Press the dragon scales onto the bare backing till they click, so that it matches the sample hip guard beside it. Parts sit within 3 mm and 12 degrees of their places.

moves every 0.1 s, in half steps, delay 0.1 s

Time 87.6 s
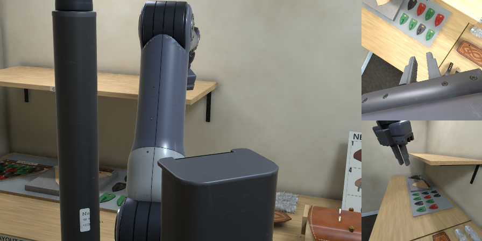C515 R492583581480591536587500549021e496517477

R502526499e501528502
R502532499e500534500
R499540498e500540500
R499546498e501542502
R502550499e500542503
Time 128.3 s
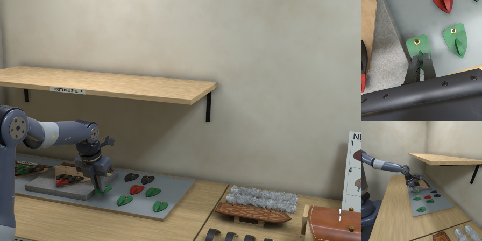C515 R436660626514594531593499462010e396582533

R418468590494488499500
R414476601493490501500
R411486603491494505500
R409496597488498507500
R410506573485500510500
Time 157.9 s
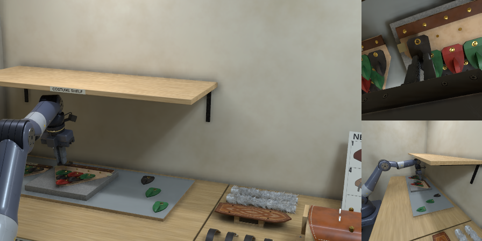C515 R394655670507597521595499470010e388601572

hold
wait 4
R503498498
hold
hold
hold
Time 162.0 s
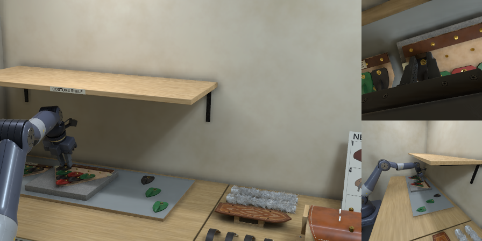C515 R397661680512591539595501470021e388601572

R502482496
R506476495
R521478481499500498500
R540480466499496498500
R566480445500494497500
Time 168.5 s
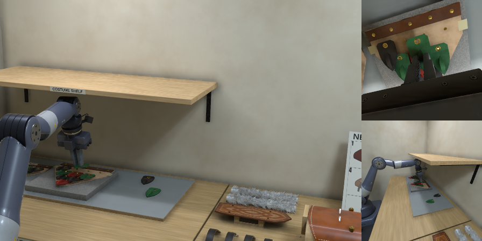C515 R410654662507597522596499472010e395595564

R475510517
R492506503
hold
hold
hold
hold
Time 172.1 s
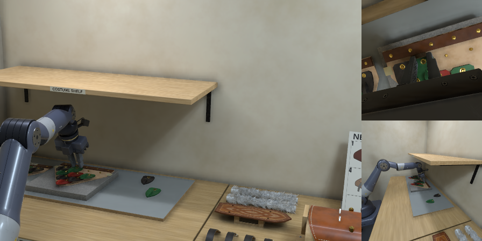C515 R408661676511593536595500470021e393600571

R500526497
R500536497
R500544497
R502544499
hold
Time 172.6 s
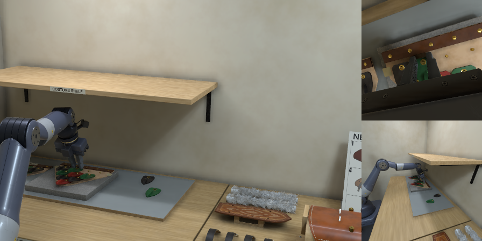C515 R408661676512591539595501470021e393599570

hold
R502518499
R502494499
R503482498
R506476495
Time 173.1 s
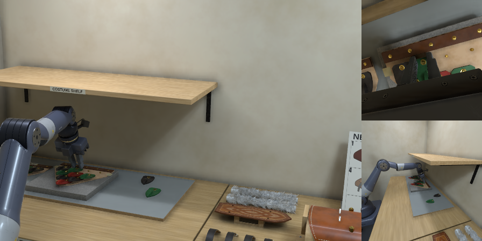C515 R408660676511592537595500470021e393600570

R520476487
R540478473
R566482458500500497500
R589484448
R603488440
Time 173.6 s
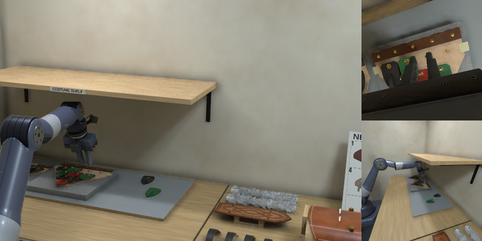C515 R420655669512592537595499470021e396597566

R606492437
R607496436502502499500
R606500437
R606506437502504499500
R604510438
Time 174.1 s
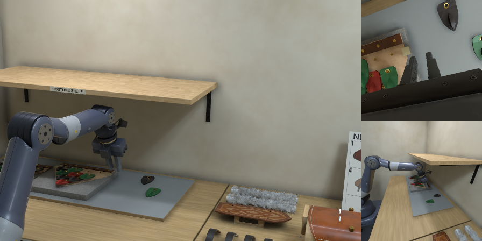C515 R449654653513592537595499469021e405592555

R604512438500504500500
R601514441500506500500
R586518450
R566522461502502499500
R538520477503502500500
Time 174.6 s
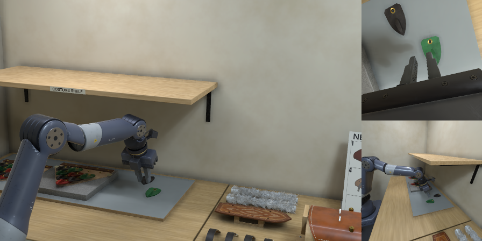C515 R475659638514592538594500466021e415592550

R514516489500502500500
R503510495
R500504497
hold
hold
hold
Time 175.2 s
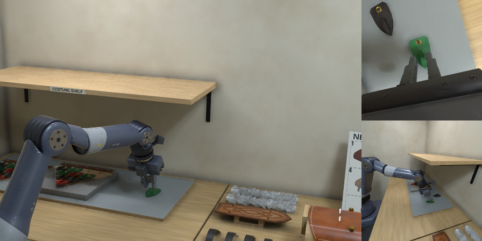C515 R479662636514592538594500465021e417593550

hold
R498498501
hold
hold
R499500498
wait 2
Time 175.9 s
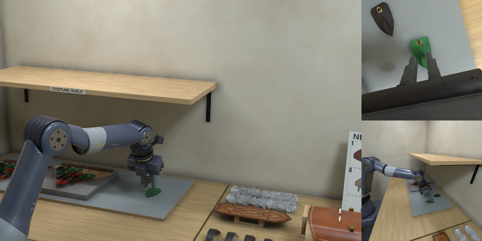C515 R479662636514592538594500465021e417593550

R499506498
R499514498
R499520498
R499522498
R499518498
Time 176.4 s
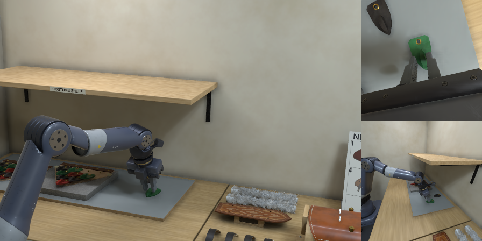C515 R479666636514592538594500465021e418593550

R500510500502502499500
R500506500
hold
hold
R499504498498500501479
hold
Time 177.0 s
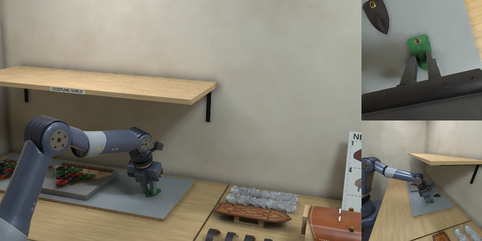C515 R479668636515591538593500464019e418594550

hold
hold
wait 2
R500498500
R499488498500498500500
R488476504
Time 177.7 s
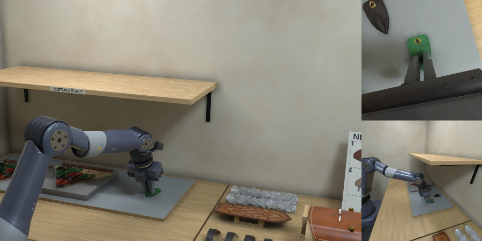C515 R478667636514592538593500464010e418594551

R469468512497498500500
R443466525494496499500
R414466537493494501500
R397470543492494503500
R388472545491496505500
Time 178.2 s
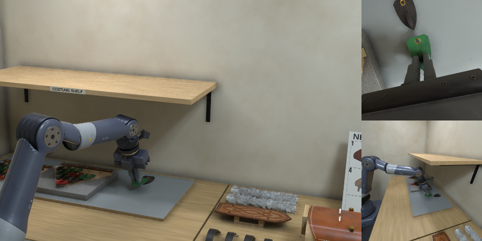C515 R463659643513593534595499468010e412592551

R388478545488496504500
R386482549491498505500
R388488548491498505500
R389492547491498505500
R403498541492500506500
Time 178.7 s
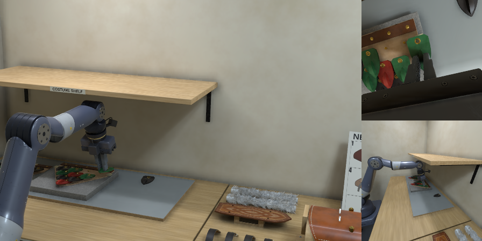C515 R432654656509596525596499470010e402594559

R419502533494500505500
R443504522
R475506510498500501500
R491504502
hold
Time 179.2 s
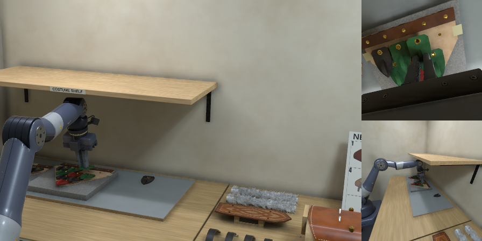C515 R416656662507598521595500470010e397598567

hold
R502500499
hold
hold
R502504496
R502508496500498500500
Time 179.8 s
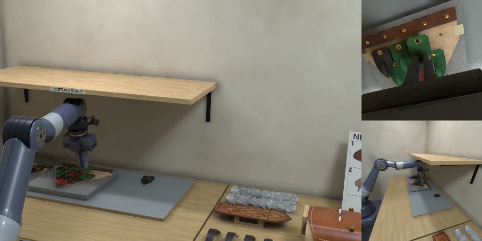C515 R416656663506598521596500470010e397598567

R503508498
R502506499
R500506497
R500506497
R500506497
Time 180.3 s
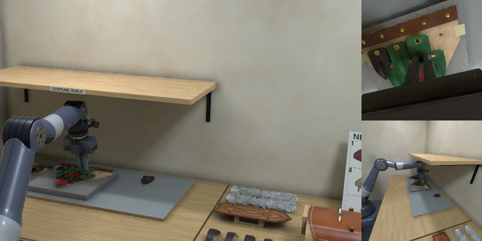C515 R416659662506598521596500471010e397598567

R500506497
hold
hold
R500500500500500500511
hold
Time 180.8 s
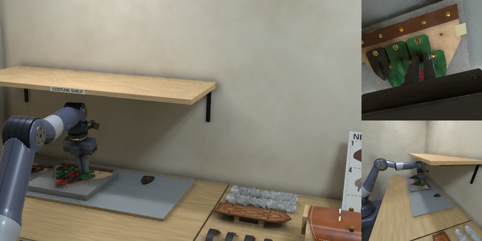C515 R416660662506598521596500471010e397598567

hold
R500498497
R502496503503500500500
R506492513506500498500
R509492524512502496500
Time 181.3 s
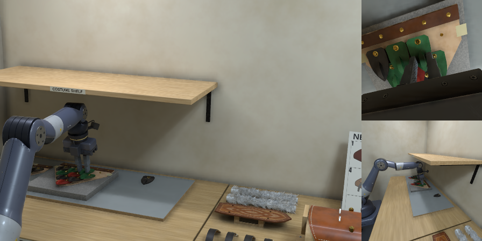C515 R416660663506597522596500471021e397598567

R512496534518502494500
R513502536519502495500
R511506530515502496500
R506508518510500497500
R502512506
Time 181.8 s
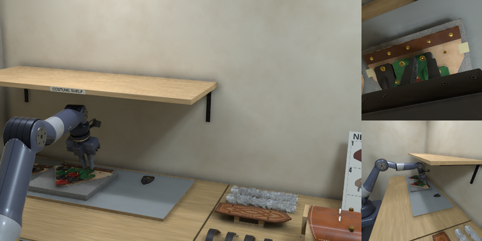C515 R419660671511593534595500470021e397599568

R502516499
R502522499
R502532499
R502542499
R502546499
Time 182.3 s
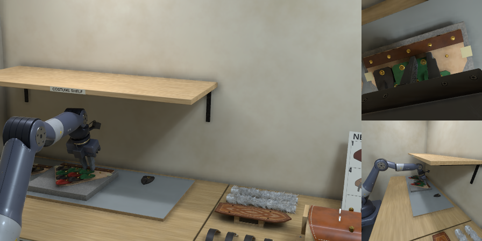C515 R419661672512592538595500470021e397598568

hold
hold
R502520499
R502496499
R503484498
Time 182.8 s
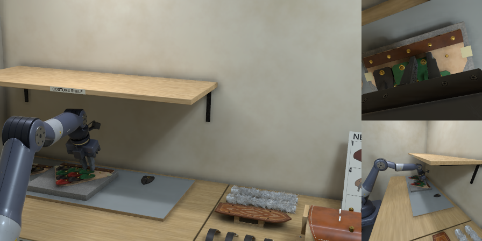C515 R419661672512592538595500470021e397598567

R508474497
R523476494
R547478491
R577484485501498502500
R600488482503496500500
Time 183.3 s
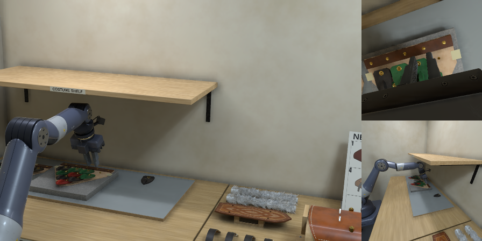C515 R425657672511592536595500470021e399599568

R615496481502496499500
R619500480502494499500
R621508479502494499500
R616512480503494498500
R598518482502494499500
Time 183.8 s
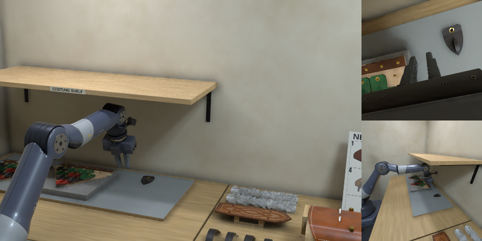C515 R455656667509592538597501475021e413603568

R571520487502496499500
R542522492502498499500
R518518494
R505510496
hold
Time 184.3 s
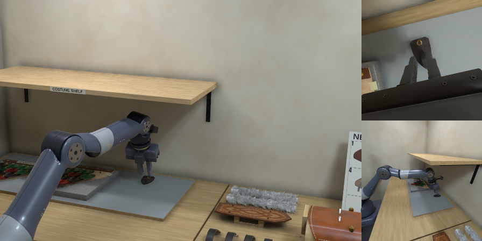C515 R473662664509591540598500478021e422609569

hold
hold
R497506500
R497514500
R497520500
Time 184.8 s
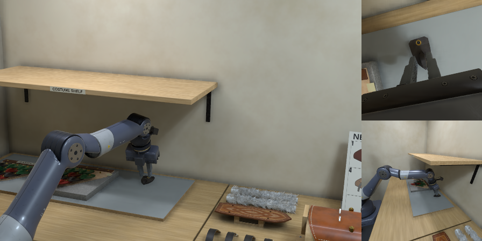C515 R473663664509591540598500478021e422609569

R499520498
R499516498
R499510498
hold
hold
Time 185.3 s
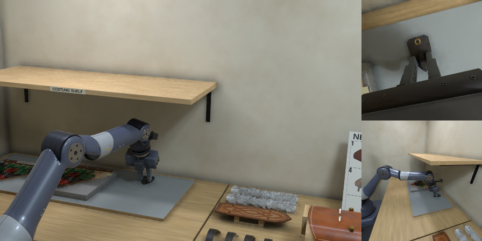C515 R472668665509591540598500478021e422609569

R499504498500500500479
hold
hold
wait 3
R500498500
R499488498
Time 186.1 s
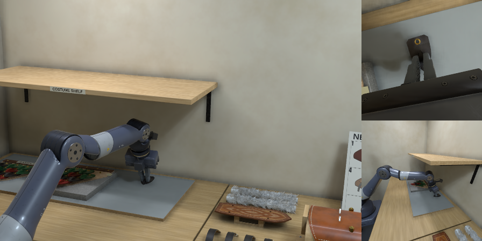C515 R472668664509591540598500478010e422608569

R488476497498500501500
R469466494496500501500
R444464491491502502500
R418464486488506504500
R398466484485508504500
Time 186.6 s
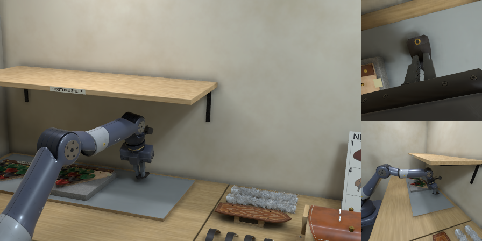C515 R466662664508593537597500477010e419606568

R391472481484508505500
R401480484484506505500
R420488486487506503500
R447498488492504503500
R472502494497502502500
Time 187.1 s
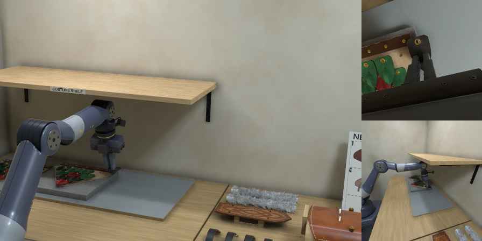C515 R438656659507597522595499470010e405599566

R490502497
R499502498498500501500
hold
hold
hold
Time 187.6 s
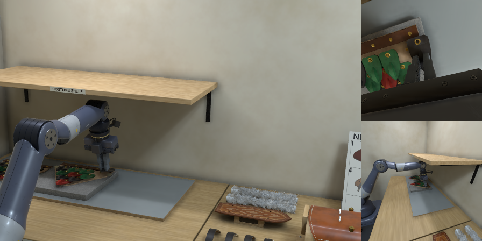C515 R436656659506598521595500470010e405599566

hold
R490496497
R480496498
R472500499502498499500
R469504499
R474504500
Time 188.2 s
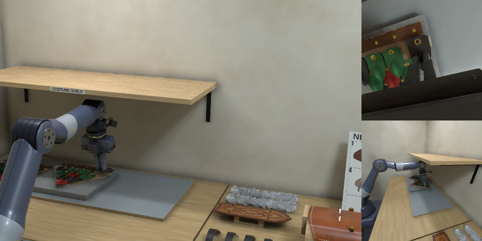C515 R432656659507598521595500470010e403598565

R482504499
R490506497
R496506498
R499506498
R499506498
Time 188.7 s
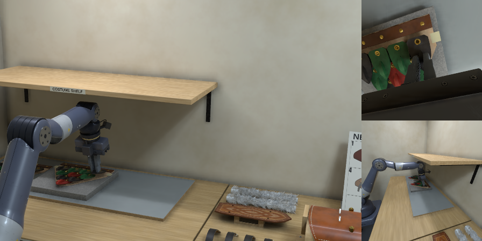C515 R428658659507597521596500471010e401597565

R500504497
R500504497
R502504499
hold
hold
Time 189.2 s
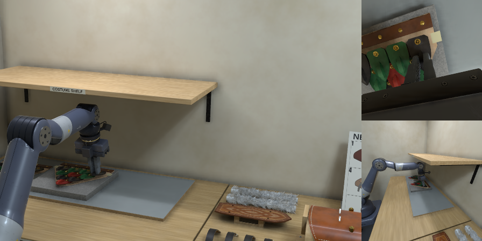C515 R428660659507597522596500471010e401597565

R499500498500500500511
hold
hold
hold
R502496503502500499500
R506492513506500498500
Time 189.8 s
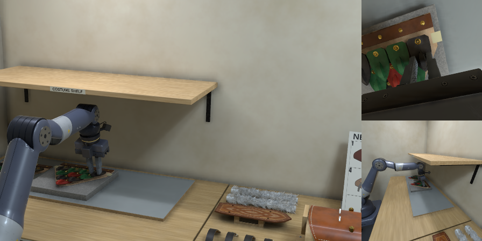C515 R428660659507597522596500471021e401597565

R509492524512500496500
R512496534518500494500
R513500536518502494500
R511504530515502496500
R506508518509500498500
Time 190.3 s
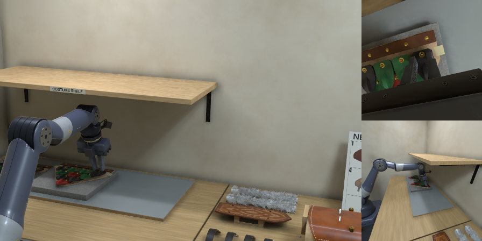C515 R430659666511594532595499470021e401598566

R504512505504500499500
R502516499
R500520497
R500530497
R500540497
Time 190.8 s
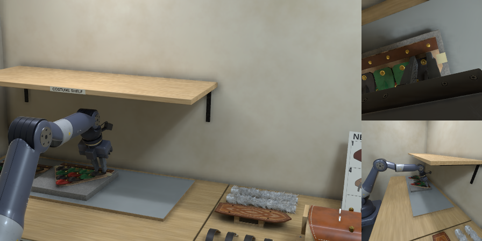C515 R431661669512592538595500470021e401598566

R502542499
hold
hold
R502518499494500502529
R502494499
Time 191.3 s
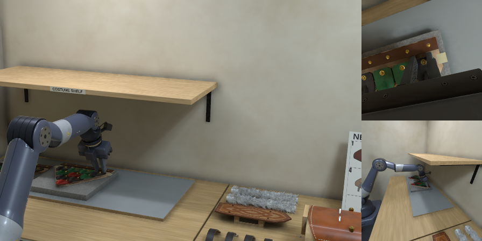C515 R431661669512591539595500470021e401597565

R502484499
R500474497
R497474490
R494474479
R487476454498500501500
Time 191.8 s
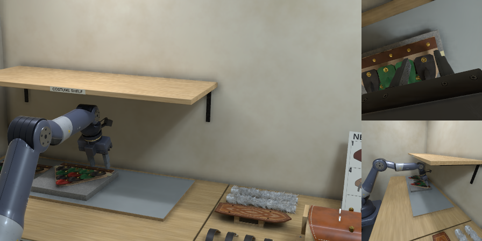C515 R430656667512592536595500470050e401596564

R479478428
R474478406497498500500
R470476394496498501500
R470464401497500502500
R476454417497500502500
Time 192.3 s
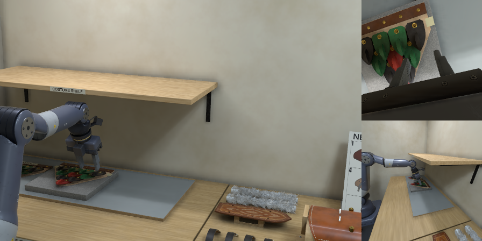C515 R424650645511593535596500471050e396586547

R484446444
R492446471
R497450490
R500464497
R500478500498500501500
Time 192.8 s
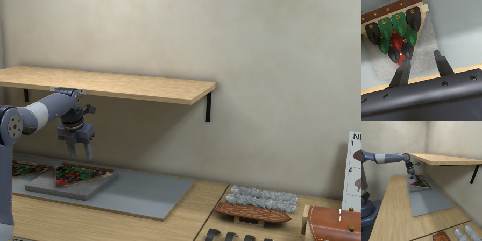C515 R421637635510594534596500471050e392582534

hold
hold
hold
hold
hold
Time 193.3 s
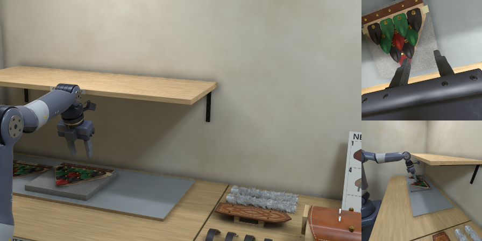C515 R421635635510594533596501471050e392582534

R502500499
hold
hold
hold
hold
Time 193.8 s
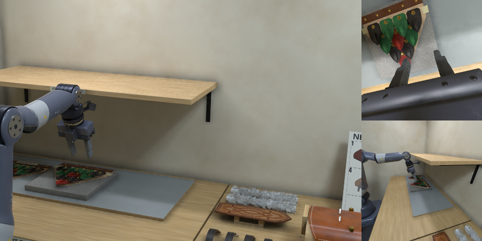C515 R421635635510594533596501471050e392582534

done
